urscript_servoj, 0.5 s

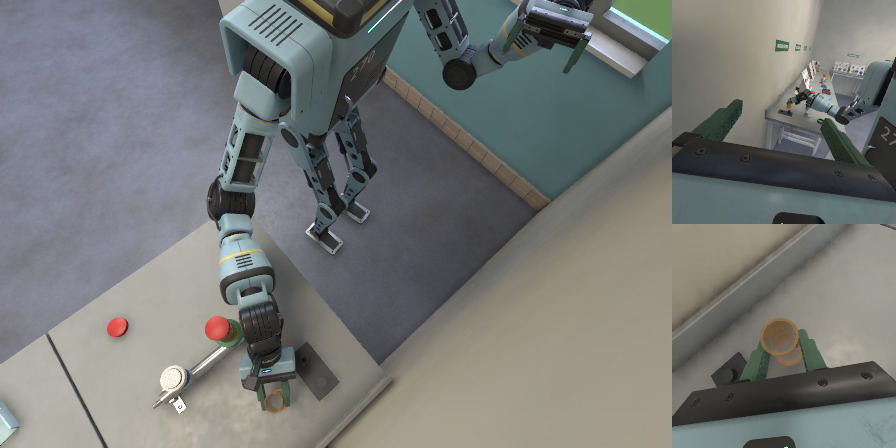R joints 4 36 36 88 -158 57 16, 371 -738 59, 52 -51 -69, -70 -71 0, 39. L joints 50 0 7 118 88 -98 151, 413 81 432, 7 -100 -7, -99 -6 -9, 110. Torso joints 500. Base. Camera 443 -631 941, -23 33 -92, 80 60 1
servoj([0.0749, 0.6272, 0.6327, 1.5344, -2.7562, 0.9944, 0.2802]) # right
rq_move(164) # right
servoj([0.8715, 0.0013, 0.1154, 2.0596, 1.5364, -1.7085, 2.6280]) # left
rq_move(0) # left
set_torso([0.500])
set_base([0.000, 0.000, 0.0000])

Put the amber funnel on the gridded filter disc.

servoj([0.0717, 0.7013, 0.7031, 1.7628, -2.7139, 1.2674, 0.3350]) # right
rq_move(171) # right
servoj([0.8725, 0.0014, 0.1154, 2.0598, 1.5366, -1.7085, 2.6286]) # left
set_base([0.000, 0.000, 0.0002])
